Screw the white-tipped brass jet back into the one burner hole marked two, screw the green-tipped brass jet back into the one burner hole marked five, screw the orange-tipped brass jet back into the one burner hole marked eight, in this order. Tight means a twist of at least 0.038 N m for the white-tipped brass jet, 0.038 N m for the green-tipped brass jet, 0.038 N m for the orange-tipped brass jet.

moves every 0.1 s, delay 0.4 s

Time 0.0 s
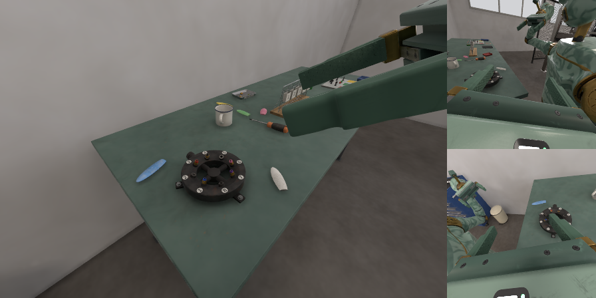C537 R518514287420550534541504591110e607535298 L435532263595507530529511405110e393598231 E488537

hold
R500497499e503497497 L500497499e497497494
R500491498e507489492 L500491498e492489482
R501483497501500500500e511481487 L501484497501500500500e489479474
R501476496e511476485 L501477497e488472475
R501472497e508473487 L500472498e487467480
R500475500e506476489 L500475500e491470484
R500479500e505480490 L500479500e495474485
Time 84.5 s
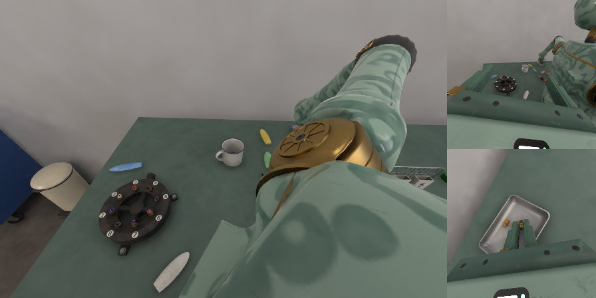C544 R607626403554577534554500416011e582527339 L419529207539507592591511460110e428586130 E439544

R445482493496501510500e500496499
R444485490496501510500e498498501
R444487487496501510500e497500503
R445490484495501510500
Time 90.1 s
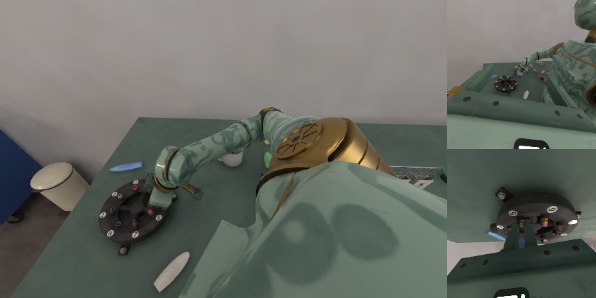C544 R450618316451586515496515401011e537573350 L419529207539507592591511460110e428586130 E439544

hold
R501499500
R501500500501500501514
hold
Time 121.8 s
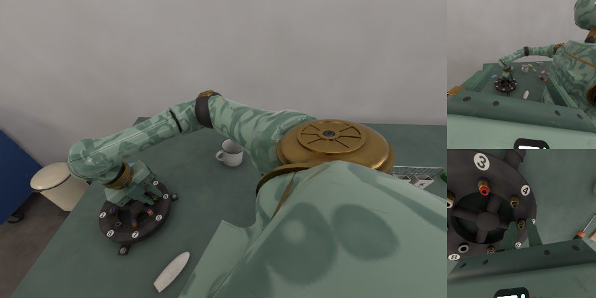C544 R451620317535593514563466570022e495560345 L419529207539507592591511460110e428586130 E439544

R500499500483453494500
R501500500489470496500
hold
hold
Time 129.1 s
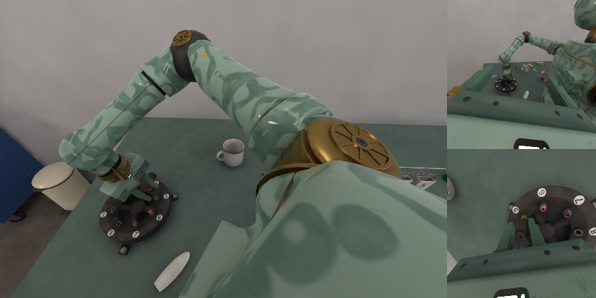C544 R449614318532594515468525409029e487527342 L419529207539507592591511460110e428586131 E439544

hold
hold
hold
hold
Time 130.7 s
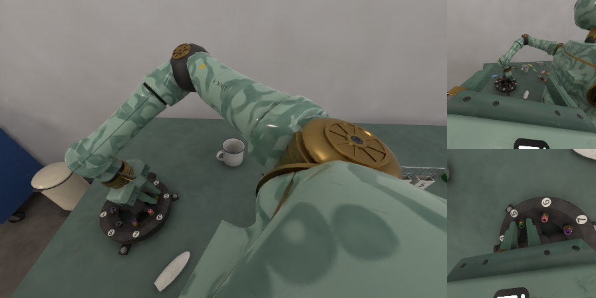C544 R452619318536592514486520403020e486532343 L419529207539507592591511460110e428586130 E439544

hold
hold
R501500500500500500497
hold
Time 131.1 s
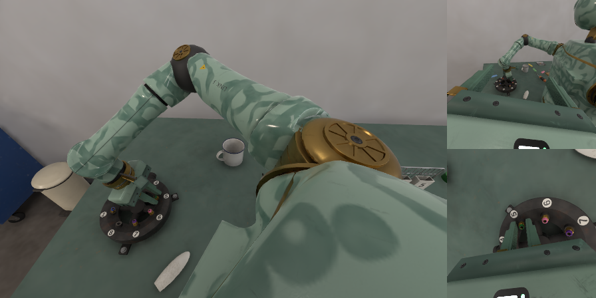C544 R452620318536592514486520403010e487533343 L419529207539507592591511460110e428586130 E439544

hold
R500500500503508501500
R500500500506516502500
R500500500508520503500
R501500500508520503500
R501499500507519502500
R501499500506517502500e500499500
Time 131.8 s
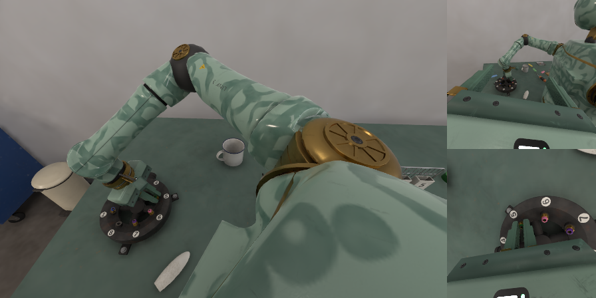C544 R452620318536592514479523405010e486532343 L419529207539507592591511460110e428586130 E439544

R500500500504511501504
hold
hold
hold
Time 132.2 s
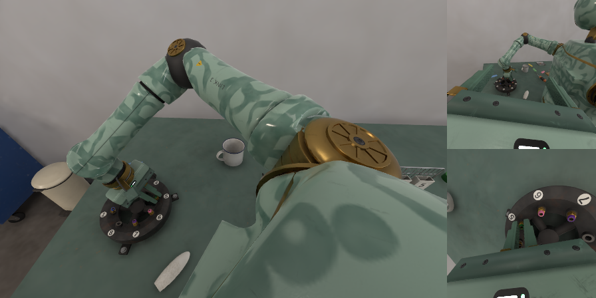C544 R452620318536592514453531418011e485530341 L419529207539507592591511460110e428586130 E439544

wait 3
R500500500500500501514
hold
R501499500
hold
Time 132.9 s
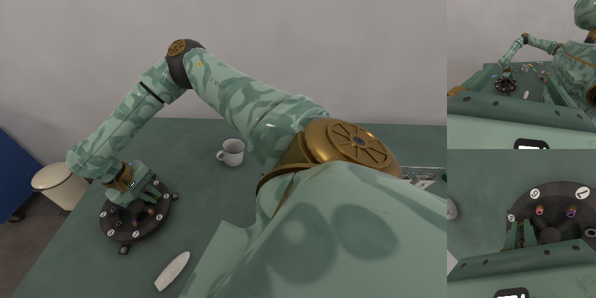C544 R452619318536592514447533421011e485530341 L419529207539507592591511460110e428586130 E439544

hold
hold
R498495499
R496489498
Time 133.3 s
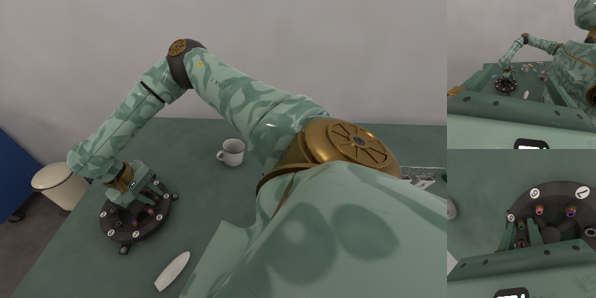C544 R452619318536592514447532421025e485530342 L419529207539507592591511460110e428586130 E439544

R494483497
R494480498
R497481503
R501484511501500499500
R508485524505497496500e508493504
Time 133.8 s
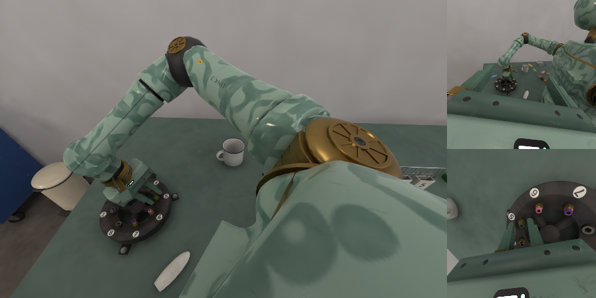C544 R451617318536592514447532421025e485528341 L419529207539507592591511460110e428586130 E439544

R515484536510495494500e511496507
R521486544513493492500e513496508
R526489547513492491500e516498510
R528490547512490490500e519502512
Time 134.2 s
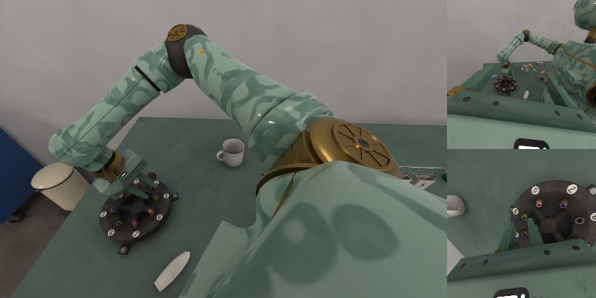C544 R450610319536592515447533422025e486524341 L419529207539507592591511460110e428586130 E439544

R531492547512489489500e520507513
R533494547511489488500e523510514
R534495546510489488500e524508513
R536496545508488487500e529505513
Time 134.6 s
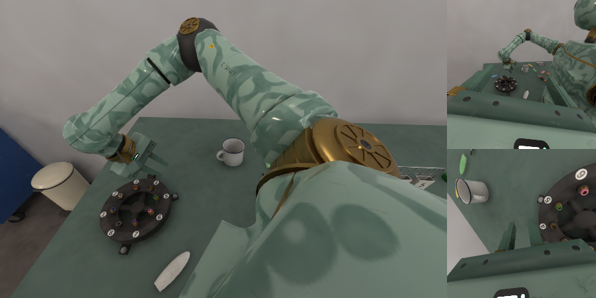C544 R457604337543584532459550424025e492522345 L419529207539507592591511460110e428586130 E439544

R537496544506487487500
R538496542505487487500
R540498541504487487500
R540498540502487487500e549517511
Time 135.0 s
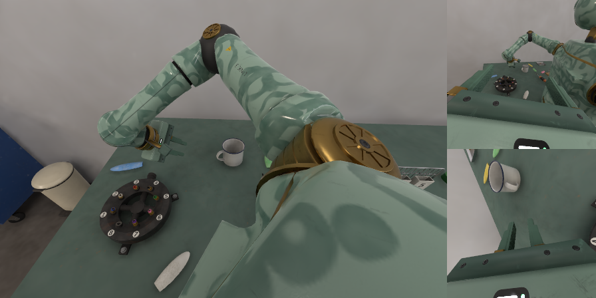C544 R470601356549571551480566428025e503525351 L419529207539507592591511460110e428586130 E439544

R542499539499487487500e556524508
R544499538498487488500e562525503
R545499537497486488500e564522497
R546500534495486488500
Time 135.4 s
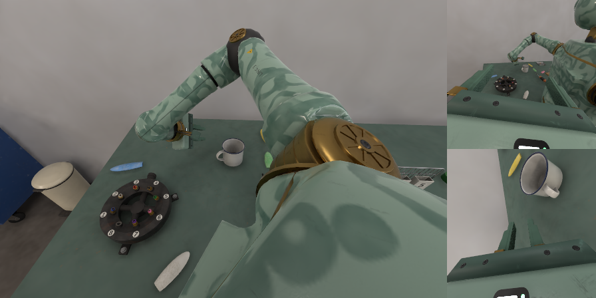C544 R486600374550557565506572431025e518529356 L419530207539507592591511460110e428586130 E439544

R547500533494487489500
R548500531493487490500
R550501529492486490500
R551502526491486491500
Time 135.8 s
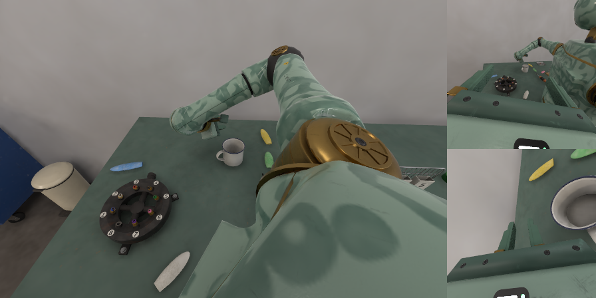C544 R504599390547551572532566432025e543538357 L419529207539507592591511460110e428586130 E439544

R552503523491486492500
R553503520491486493500
R554503518490485493500
R555504515490485493500
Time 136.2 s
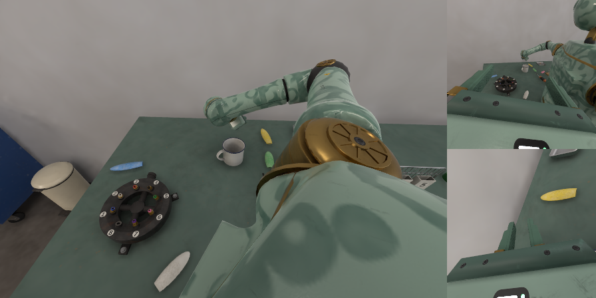C544 R524599403542553574554551433025e568543349 L419529207539507592591511460110e428586130 E439544

R555505512490486494500
R555506508490486494500e526495468
R555507504490485495500e521493472
R556508499490485495500e518490474
